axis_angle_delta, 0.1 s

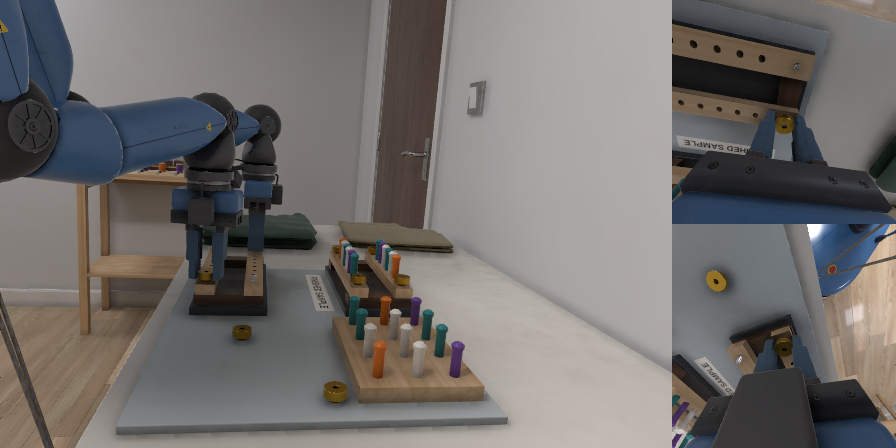R 368 80 853, 0 0 -100, -90 44 0, 25. L 492 252 852, 0 0 -100, 27 96 0, 24. Base. Camera 232 -641 1067, 43 89 -18, 90 -42 7

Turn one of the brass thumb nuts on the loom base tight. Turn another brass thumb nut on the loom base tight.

right position: 0.0 0.0 -0.1; rotation: 0.10 0.00 1.00 0.2; gripper: 1.8
left position: 0.0 0.0 0.0; rotation: 0.00 0.00 -1.00 2.5; gripper: 1.8
base: 0.0 0.0 0.0
